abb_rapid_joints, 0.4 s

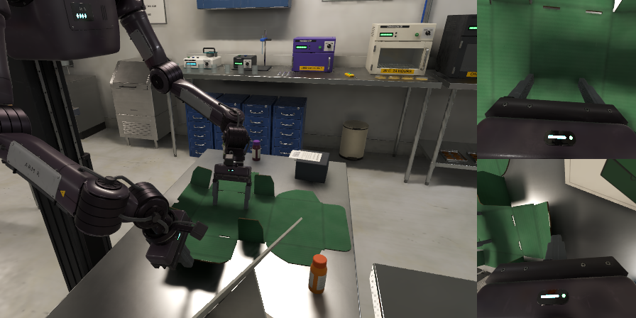R joints 9 19 4 65 -65 -45 53, 466 -259 53, 15 35 -92, 4 -94 -35, 0. L joints 21 4 -19 48 -49 -48 -28, 477 42 18, 1 -37 -93, -100 -3 0, 91. Torso joints 939. Base. Camera 719 -722 544, -24 87 -42, 96 26 -1
T_ROB_R: MoveAbsJ [8.5,19.1,4.1,64.8,-65.1,-45.3,52.9], vmax, fine, tool0;
T_ROB_R: g_MoveTo 0.0;
T_ROB_L: MoveAbsJ [20.9,3.5,-18.8,48.3,-49.2,-47.8,-28.5], vmax, fine, tool0;
T_ROB_L: g_MoveTo 90.7;
Set_torso [939.3];
Set_base [0.0,0.0,0.0];

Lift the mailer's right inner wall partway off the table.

T_ROB_R: MoveAbsJ [7.0,15.7,7.9,56.9,-63.0,-30.7,45.4], vmax, fine, tool0;
T_ROB_R: g_MoveTo 0.2;
T_ROB_L: MoveAbsJ [21.0,3.2,-19.6,46.6,-47.6,-46.5,-29.7], vmax, fine, tool0;
T_ROB_L: g_MoveTo 91.0;
Set_torso [938.3];
Set_base [0.0,0.1,0.0];
